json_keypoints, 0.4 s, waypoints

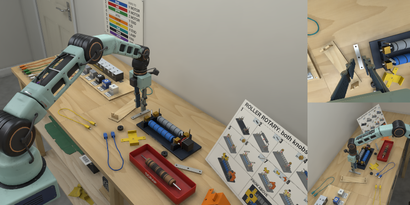R 657 221 59, 1 0 -100, 2 -100 0, 30. Base. Camera -72 -739 888, 54 63 -56, 77 -64 2
{"arm": {"points": [656.5, 221.3, 178.9, 656.8, 245.8, 58.8, 657.8, 195.9, 59.0]}, "base": [0.0, 0.0, 0.000]}

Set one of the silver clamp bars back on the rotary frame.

{"arm": {"points": [655.5, 221.7, 143.4, 655.8, 246.2, 23.3, 656.9, 196.3, 23.5]}, "base": [-0.2, 0.0, 0.000]}
